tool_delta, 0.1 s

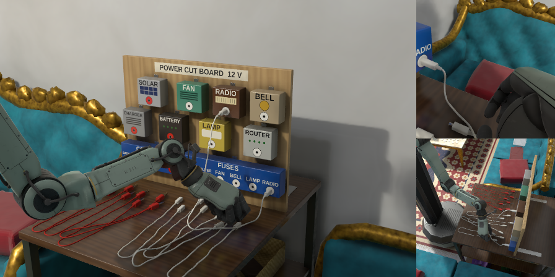R 56 646 1275, 21 93 30, 86 -3 -51, 5, tips 22 39 128, 24 74 130, 8 52 89, -13 48 80. Base. Camera 694, 0 31 95, 100 1 0

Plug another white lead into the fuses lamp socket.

R511501509500500500499t500500500i501500500m500500499r500500499 B500500500
